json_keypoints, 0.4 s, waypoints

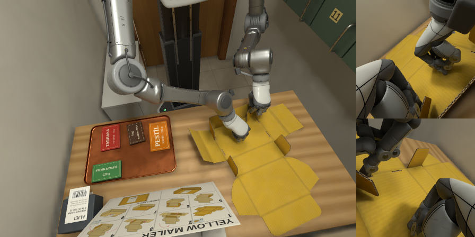R 535 40 15, -8 6 -99, 86 51 -4, 0, tips 22 47 87, 19 46 133, 7 47 80, -11 43 72. L 479 134 72, 0 0 -100, -98 20 1, 0, tips 22 -48 87, 19 -50 134, 6 -47 81, -11 -43 71. Base. Camera 807 -281 751, -52 11 -85, 32 94 -7
{"right": {"points": [545.1, 32.2, 134.4, 526.5, 34.7, 15.4, 543.7, 44.8, 14.6], "thumb": [22.3, 46.8, 86.9], "index": [19.5, 46.5, 132.6], "middle": [6.5, 47.2, 80.5], "ring": [-10.9, 43.0, 71.6]}, "left": {"points": [479.9, 133.7, 191.9, 469.5, 136.1, 72.0, 489.1, 132.1, 71.9], "thumb": [22.5, -47.6, 86.7], "index": [18.9, -50.1, 133.9], "middle": [6.2, -46.7, 80.8], "ring": [-11.1, -43.4, 71.3]}, "base": [0.0, 0.0, 0.000]}

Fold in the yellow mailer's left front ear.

{"right": {"points": [541.9, 31.0, 118.8, 522.7, 32.2, 0.0, 539.9, 42.3, -1.0], "thumb": [22.2, 48.0, 87.4], "index": [15.5, 69.5, 138.6], "middle": [6.2, 46.9, 80.0], "ring": [-10.9, 43.0, 71.5]}, "left": {"points": [473.9, 117.4, 183.3, 454.2, 121.9, 64.6, 473.6, 117.5, 62.9], "thumb": [22.4, -47.9, 86.8], "index": [18.3, -52.5, 134.6], "ring": [-11.1, -43.3, 71.9]}, "base": [0.2, -0.1, 0.000]}
